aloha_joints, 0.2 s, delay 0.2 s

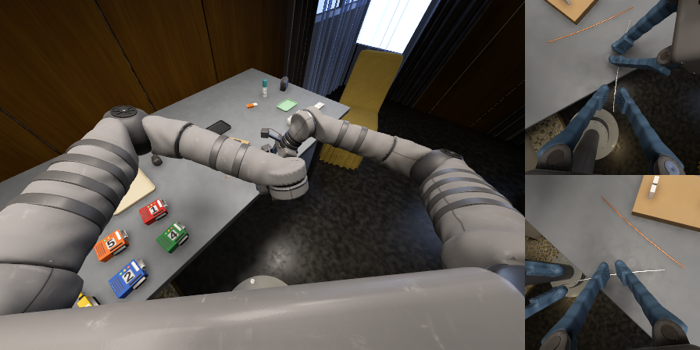R joints 64 38 -74 100 -115 80 -60, 515 -52 879, -2 51 -86, 100 4 0, 12. L joints 86 4 -102 116 -164 118 79, 424 -59 905, 48 7 -88, 10 -100 -3, 16. Camera 94 -7 1418, 60 -5 -80, -9 -100 0
[1.500, 0.072, -1.785, 2.027, -2.858, 2.065, 1.380, 0.13, 1.118, 0.668, -1.291, 1.739, -2.007, 1.397, -1.052, 0.09]

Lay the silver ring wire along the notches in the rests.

[1.492, 0.043, -1.818, 1.990, -2.860, 2.035, 1.468, 0.13, 1.116, 0.668, -1.293, 1.737, -2.007, 1.396, -1.056, 0.10]
